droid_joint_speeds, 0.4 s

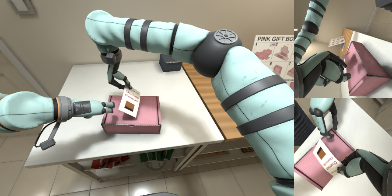R joints 114 21 -83 61 144 -119 26, 512 4 1010, -15 -69 -71, 16 69 -71, 0, tips 13 34 104, 18 42 105, 3 44 104. L joints 131 76 -131 138 -19 -14 94, 426 87 987, 50 -23 -83, -1 96 -27, 19, tips 13 -24 104, 18 -55 105, 3 -55 105. Torso joints 203. Base. Head -8 38. Camera 170 -11 1322, 66 -11 -74, -14 -99 3

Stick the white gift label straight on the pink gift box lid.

[-0.03, 0.07, 0.00, 0.11, -0.03, 0.03, 0.02, 1.00, -0.005, -0.003, 0.002, 0.000, 0.000, 0.000, 0.000, 0.000, 0.000, 0.00, -0.03, 0.00, 0.00, 0.02, -0.03, 0.01, 0.79, 0.000, -0.006, 0.000, 0.001, 0.006, -0.001, 0.000, 0.008, 0.000, 0.000, 0.000, 0.000, 0.000, 0.00, 0.00]
